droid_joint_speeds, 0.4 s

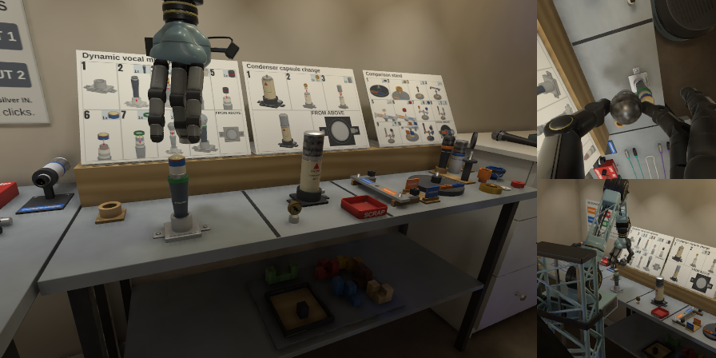R joints 4 35 22 100 -17 48 -117, 723 144 218, 0 0 -100, -80 60 0, 45, tips 0 -36 176, 30 94 176, 0 32 178, -30 95 176. Torso joints 505. Camera 208 376 293, 71 -62 -33, -65 -76 3

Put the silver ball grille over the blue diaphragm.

[-0.08, 0.01, 0.12, 0.06, -0.10, -0.03, -0.19, 0.80, 0.000, 0.000, 0.000, 0.000, 0.000, 0.000, 0.000, 0.000, 0.000, 0.000, 0.000, 0.000, 0.000]
